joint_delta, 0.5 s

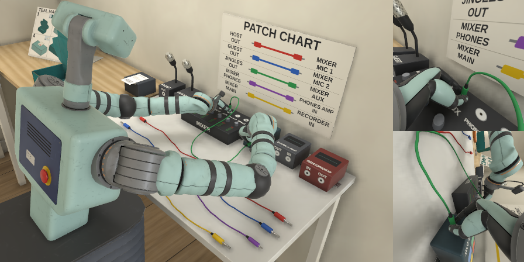R joints 72 43 -49 72 99 -54 -57, 710 -111 824, 56 1 -83, -1 100 0, 2, tips 15 29 104, 14 51 106, 6 38 53. L joints 73 20 -42 59 15 -71 155, 804 92 853, 72 -41 -56, -49 -87 0, 3, tips 13 -28 104, 14 -49 106, 6 -37 53. Torso joints 161. Base. Camera -219 -752 1554, 60 60 -53, 72 -69 3

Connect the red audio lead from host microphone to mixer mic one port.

R523536503559508466567508t498494500i499504499m500500506 L425608511685571534409508t500505500i499493499m500501507 B500500500
